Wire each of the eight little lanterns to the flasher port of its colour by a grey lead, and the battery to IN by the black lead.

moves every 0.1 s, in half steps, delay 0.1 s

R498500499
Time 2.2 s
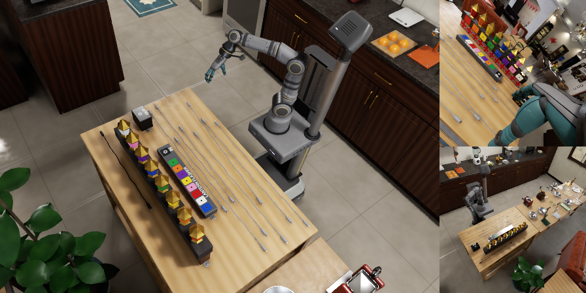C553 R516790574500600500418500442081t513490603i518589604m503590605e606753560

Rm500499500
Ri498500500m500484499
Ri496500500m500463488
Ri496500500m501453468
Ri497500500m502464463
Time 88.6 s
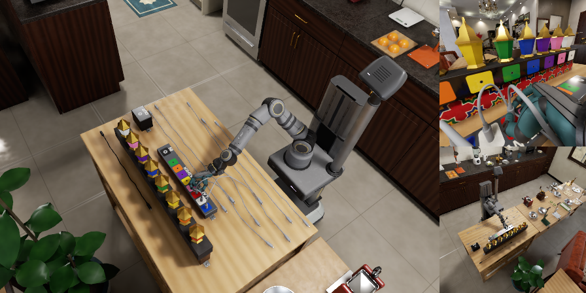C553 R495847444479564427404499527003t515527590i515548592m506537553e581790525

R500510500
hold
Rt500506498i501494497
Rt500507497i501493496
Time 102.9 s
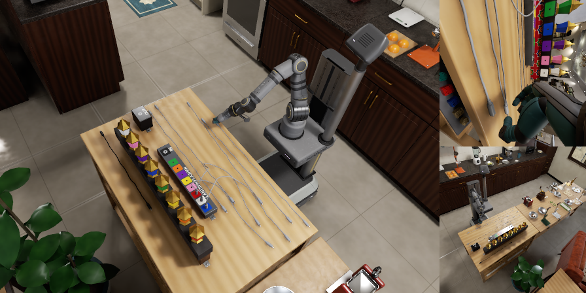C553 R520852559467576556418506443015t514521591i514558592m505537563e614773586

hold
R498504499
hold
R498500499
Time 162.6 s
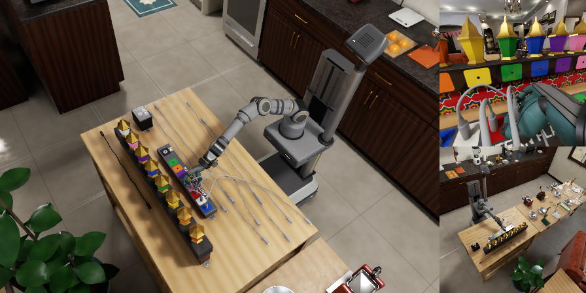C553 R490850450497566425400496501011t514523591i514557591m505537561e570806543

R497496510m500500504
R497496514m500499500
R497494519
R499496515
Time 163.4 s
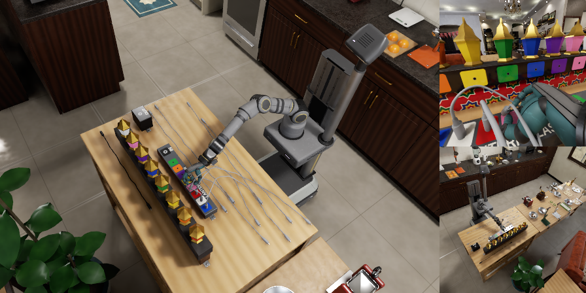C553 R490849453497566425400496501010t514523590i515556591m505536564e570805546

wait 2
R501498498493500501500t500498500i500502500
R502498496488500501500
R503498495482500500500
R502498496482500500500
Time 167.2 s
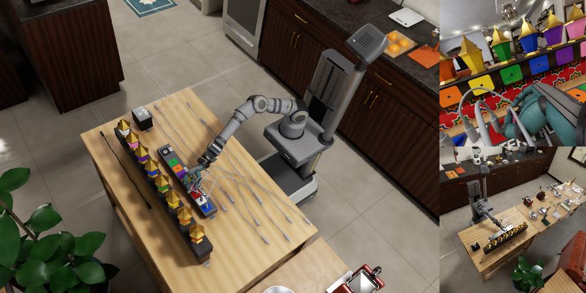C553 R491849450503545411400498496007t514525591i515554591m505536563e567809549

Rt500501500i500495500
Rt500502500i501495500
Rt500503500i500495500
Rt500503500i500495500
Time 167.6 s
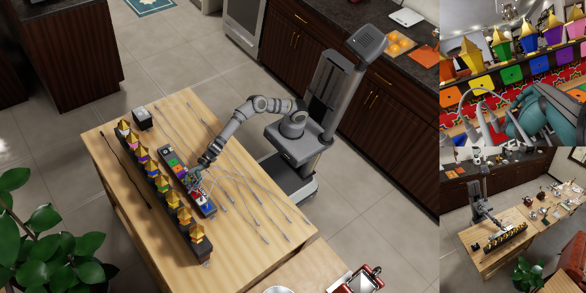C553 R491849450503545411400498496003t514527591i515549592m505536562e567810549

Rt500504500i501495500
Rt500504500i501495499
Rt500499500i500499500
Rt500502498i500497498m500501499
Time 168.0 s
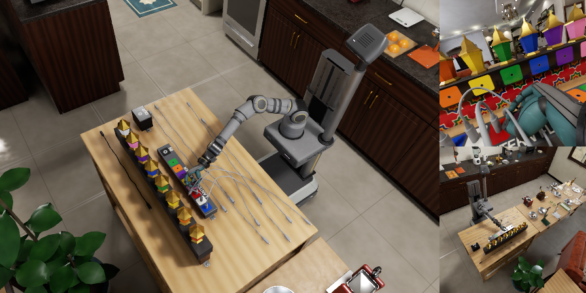C553 R491849450503545411400498496000t514531591i516543592m505536562e567810549

Rt501505497i501495497m500500498
Rt501506497m500500497
Rm500500497
Rt501505498i501495497m500500497
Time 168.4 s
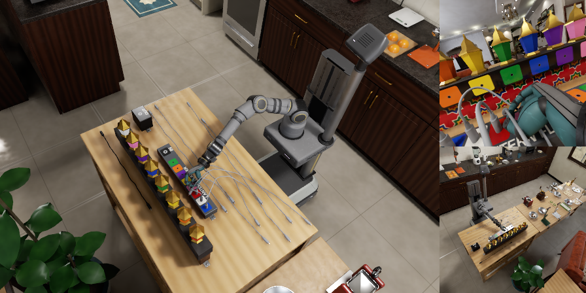C553 R491849450503545411400498496000t515532590i517541591m505536561e567810549

Rm500500497
hold
Rt501505498m500500497
hold
Rm500500498
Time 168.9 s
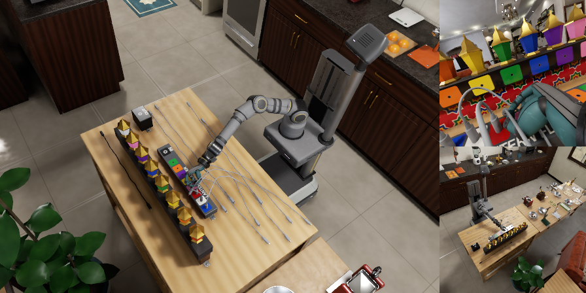C553 R491849450503545411400498496000t515532590i516541591m505536556e567810549

Rm500500498
Rm500501498
hold
Rt500502499i500500499m500500501
Rt500495500i499509500m500499506
Rt500490501i498515501m500499505
Rt500490501i498514501
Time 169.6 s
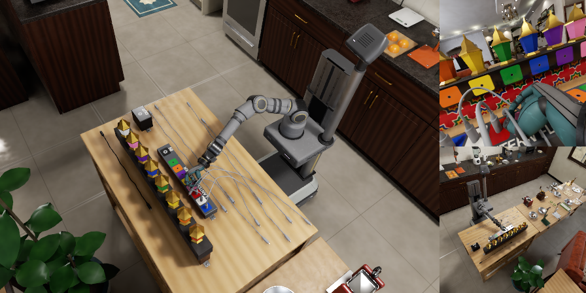C553 R491849450503545411400498496000t514532590i516543591m505537555e567810549

Rm500500502
Rm500500504
hold
hold
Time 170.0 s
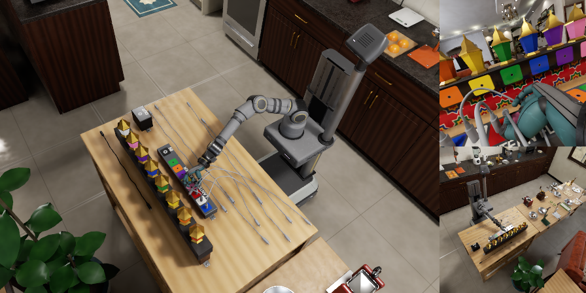C553 R491849450503545411400498496011t514522591i514556592m505536560e567810549

hold
hold
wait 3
R500492504497500501500t500499500i500501500
R501486507496500500500t500498500i500502500
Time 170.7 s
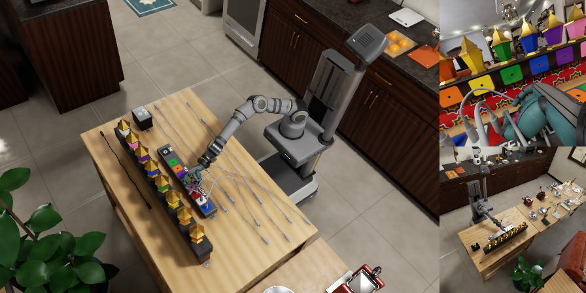C553 R491849450503545411400498496012t514522591i514557592m505536562e567810549

R500478509493500501500
R501476512491500500500t500498500i500502500
R500472513491500500500
R499470515
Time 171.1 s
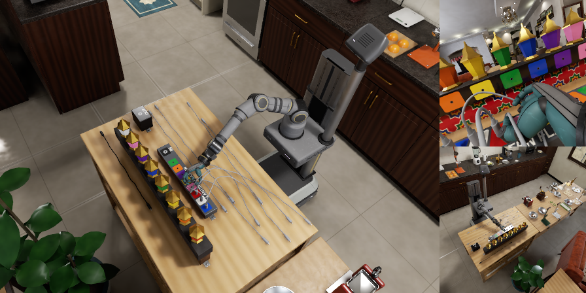C553 R491846451503542409400498496014t514520591i514559592m505536562e568807550

R497468514494500499500
R497468516494500499500e498498523
R495468515492500498500e498498521
R497470514493500501500e496500522
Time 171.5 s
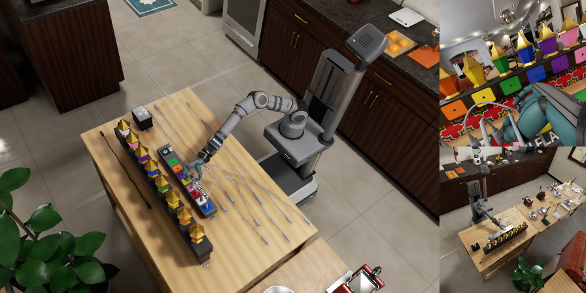C553 R490840453503538408400498496016t514520591i514559592m505536562e568806553

R496472513493500501500e497500521
R497478510e499498515
R499484506e501496507
R501492503498500499500
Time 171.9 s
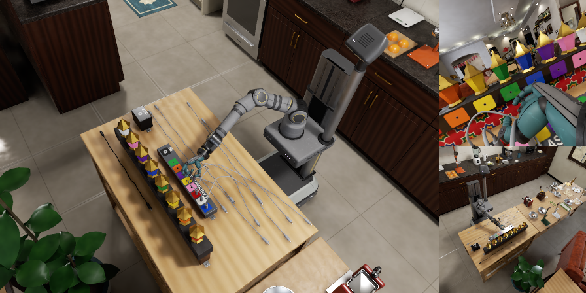C553 R490836455502535406400497496016t514520591i514559592m505536562e567806557

hold
hold
hold
Rt500503500i500497500
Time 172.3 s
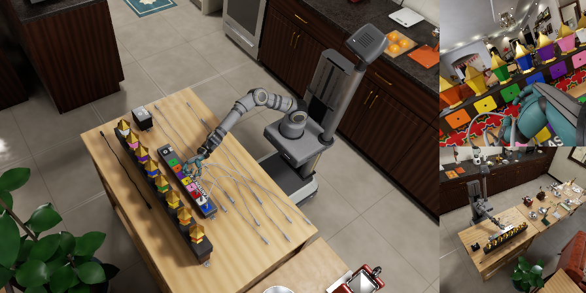C553 R490835456503534406400498496016t514520591i514559592m505536562e567805557

Rt500505500i500495500
hold
Ri500495500
Ri501495500
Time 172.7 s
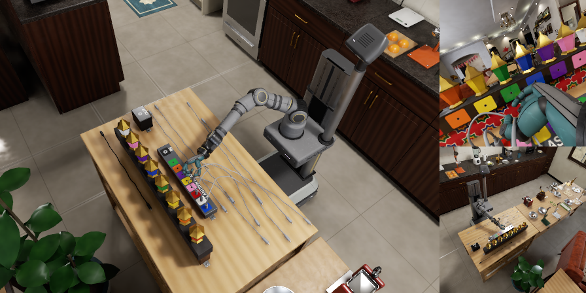C553 R490835456503534406400498496009t514524591i514555592m505536562e567805557

Rt500501500i500495500
Rt501502500i501495500
Rt501503500i501495500
Rt500503500i500495500
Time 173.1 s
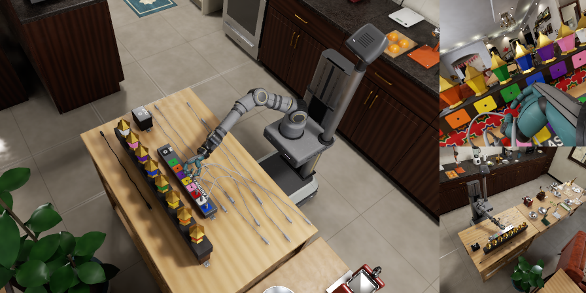C553 R490835456503534406400498496005t514525591i515550592m505536562e567805557

Rt500503500i501495500
Rt500504500i501495500
Rt500504500i501495499
Rt500504500i500495499
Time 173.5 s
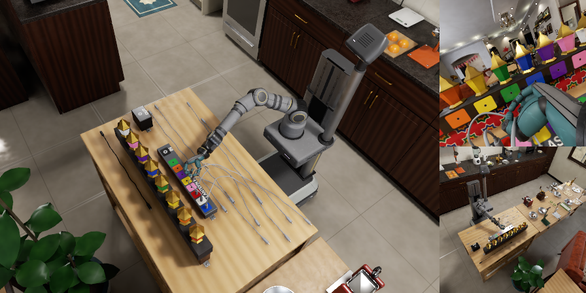C553 R490835456503534406400498496000t515530591i516543592m505536562e567805557

Rt500505500i500496499
Ri500497499
Rt500505499
Rt500506499
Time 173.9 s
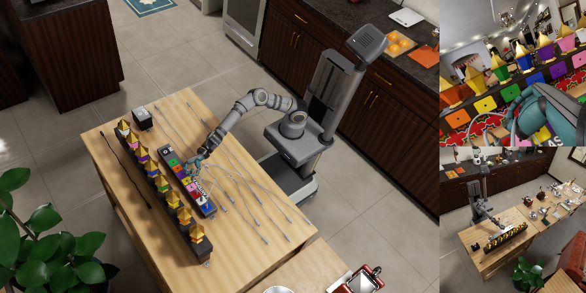C553 R490835456503534406400498496000t514532592i516541592m506536562e567805557

Rt500506499
Rt501506499
Rt501507498
Rt501504497i501496497
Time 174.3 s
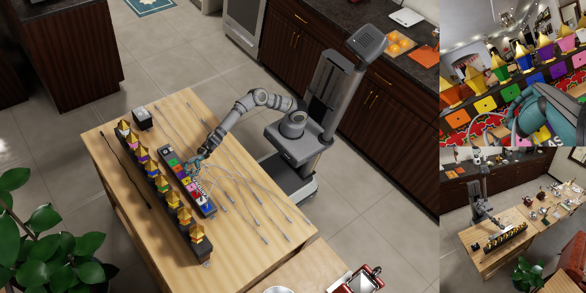C553 R490835456503534406400498496000t514534593i516542593m506536562e567805557

Rt502507495i502493495m500500498
Rt502509494i502491493m500500497
hold
Ri502491494m500500497
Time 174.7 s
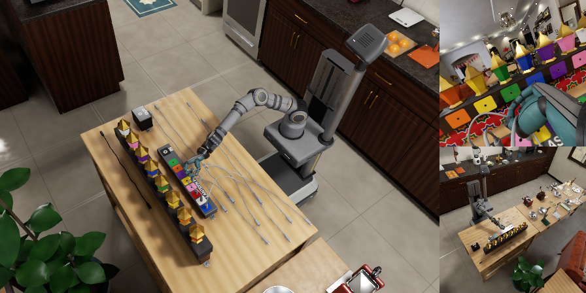C553 R490835456503534406400498496000t514535591i516542592m506536560e567805557

Rm500500497
hold
Rm500500497
hold
Rm500500497
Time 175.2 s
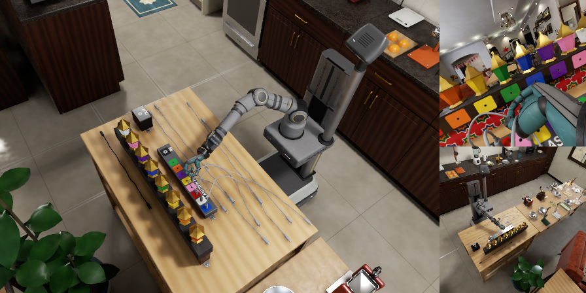C553 R490835456503534406400498496000t514535591i516542592m506536556e567805557

hold
Rm500501498
hold
Rm500501499
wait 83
R500494504503500504500
R501490507508500506500e503494508
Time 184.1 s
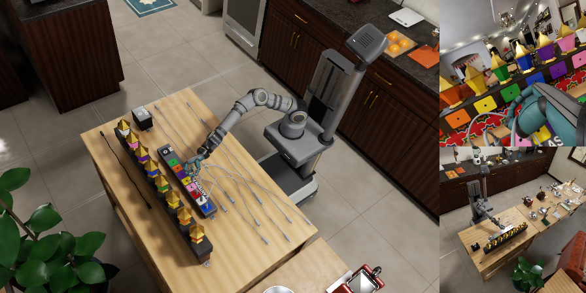C553 R490835456503534406400498496000t514535591i516542592m506538553e567805557

R501488512513500511500e504490511
R503486512514500512500e505490513
R505486513514500512500
R505484513516500512500
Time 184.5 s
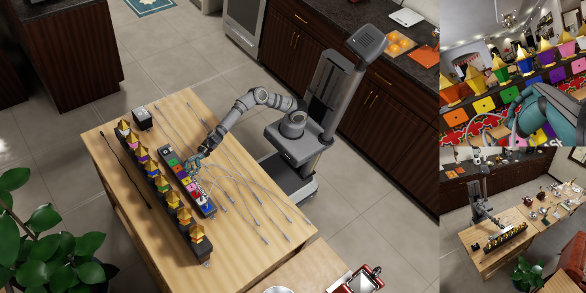C553 R490834457501539408400494496000t514535591i516542592m506538553e568804558

R505484513516500512500
R503484512516500512500
R503486512516500512500
R505486513516500512500
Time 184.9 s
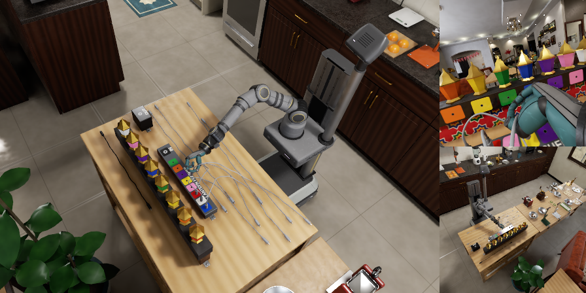C553 R490832459497548412401486496000t514535591i516542592m506538553e570801560

R504484515516500512500
R505484518518500513500
R506488523524500514500
R510492529531500518500
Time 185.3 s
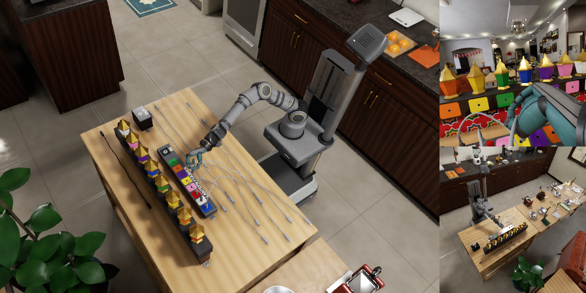C553 R491829462493555417402479494000t514535591i516542592m506538553e571798561

R512494539538500518500
R515498543541500520500
R516498545541500520500
R516500545543500521500
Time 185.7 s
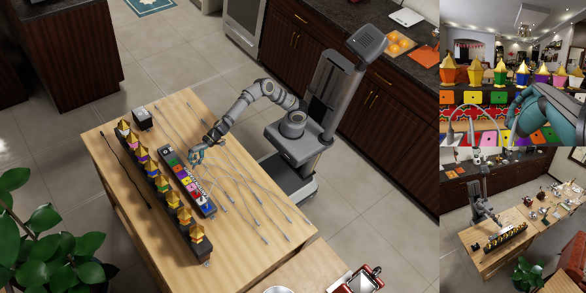C553 R492829467488568427405472490000t514535591i516542592m506538553e575793563

R516500545544500519500
R516500545544500519500
R516500545542500518500
R516500545542500518500
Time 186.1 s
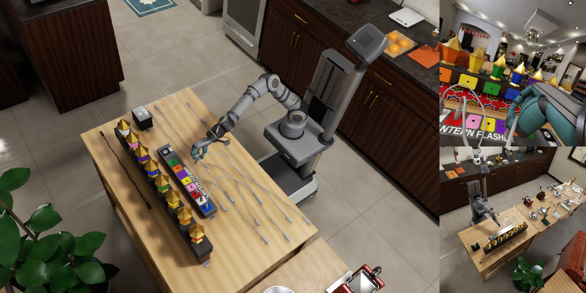C553 R495829476478583449409463480000t514535591i516542592m506538553e580787565

R516502545543500517500e529478505
R515504547546498516500
R515506547545498513500
R514506549546498511500
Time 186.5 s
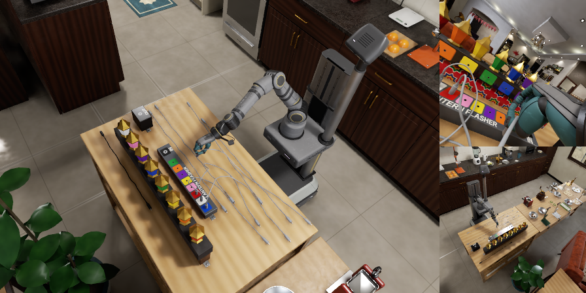C553 R497830485469590471413460470000t514535591i516542592m506538553e586782565

R516506550547500509500
R516508550547498509500
R516510550547498509500
R513510551547498509500
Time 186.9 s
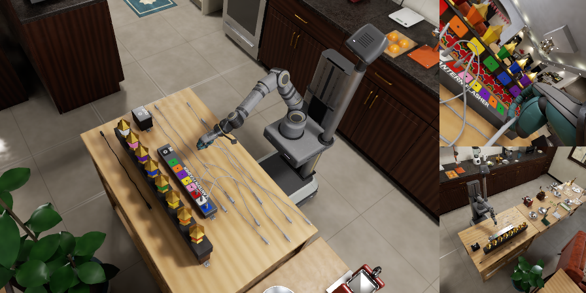C553 R499831493463593492416463461000t514535591i516542592m506538553e590779565

R513512551547500508500
R513512551546500507500
R511518550543500503500
R506524552540498500500
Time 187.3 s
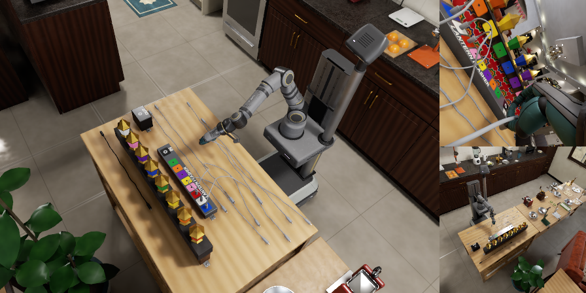C553 R502833503458589520418472450000t514535591i516542592m506538553e595777564

R501532552538498496500
R497536552535500493500e487508509
R497538552533500492500
R497538547529500490500
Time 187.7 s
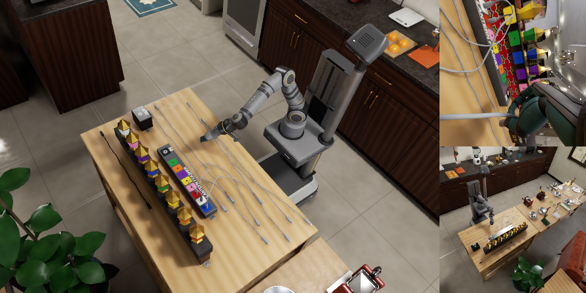C553 R503837512458583537419483444000t514535591i516542592m506538553e595776564

R501544534524500492500
R505548518519500494500
R509548500
R513542486505500498500
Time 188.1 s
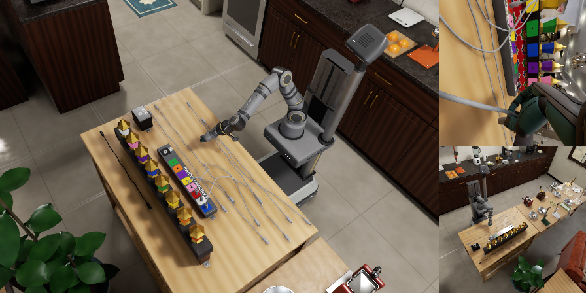C553 R503844520462577551418498443000t514535591i516542592m506538553e592778565

R519536476
R521532470
R522530469
R522530469
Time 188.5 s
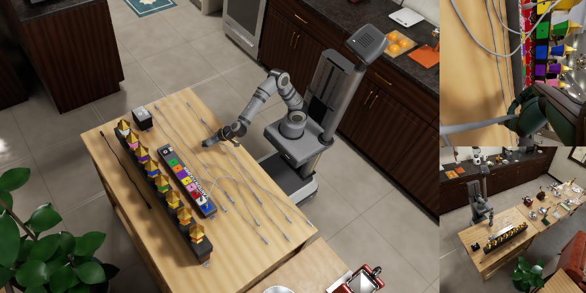C553 R505851517463576553418500443000t514535591i516542592m506538553e589780563

R520532468
R519532471
R517530475
R514524480
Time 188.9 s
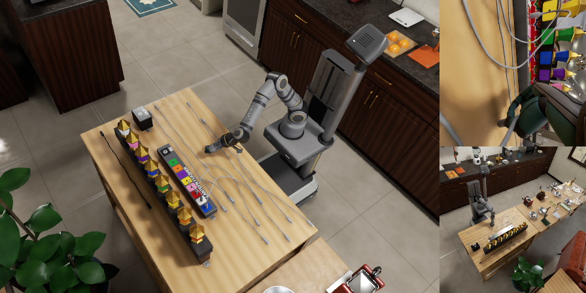C553 R509856511463576553418500443000t514535591i516542592m506538553e587782560

R508516488
hold
hold
hold
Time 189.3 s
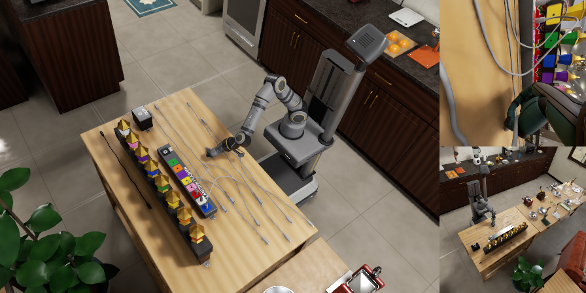C553 R511860509463576553418500443000t514535591i516542592m506538553e585783558

hold
hold
hold
hold
